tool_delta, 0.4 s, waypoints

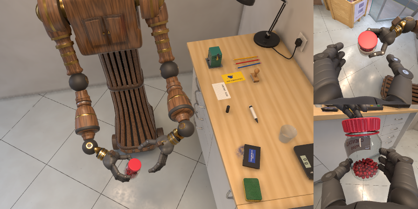R -214 1178 516, 84 33 -42, -40 -13 -91, 63, tips 0 -42 145, 23 38 146, 0 38 146, -23 38 147. L -125 1098 541, -79 51 -34, -48 -17 86, 106, tips 0 63 145, 23 -61 147, 0 -61 147, -23 -61 147. Camera 1165, -6 79 62, 100 7 0

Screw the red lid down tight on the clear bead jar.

R500500500500500500485t500536490i500480496m500480496r500479496 L500500500500500496500t500500500i500500500m500499500r500500500
